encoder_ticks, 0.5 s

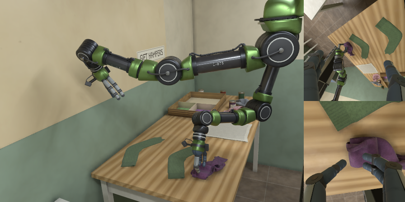R joints -52 14 87 22 -74 140, 375 202 842, 0 -9 -100, 2 -100 9, 35, tips 0 -26 145, 12 26 147, -12 25 146. L joints 17 75 37 38 -108 150, 717 334 1216, -42 -22 -88, 76 -61 -21, 126, tips 0 75 145, 12 -74 146, -12 -74 146. Torso joints 653. Base. Camera 38 1169 1500, 49 -82 -29, -87 -48 -8
1459,2211,3041,2297,1203,3637,35,0,-26,145,12,26,147,-12,25,146,2240,2904,2471,2483,820,3751,126,0,75,145,12,-74,146,-12,-74,146,653,0,0,2048

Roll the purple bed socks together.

1453,2218,2975,2301,1252,3617,34,0,-26,146,12,25,147,-12,24,146,2240,2903,2471,2484,820,3751,126,0,75,145,12,-74,147,-12,-74,146,653,0,0,2048
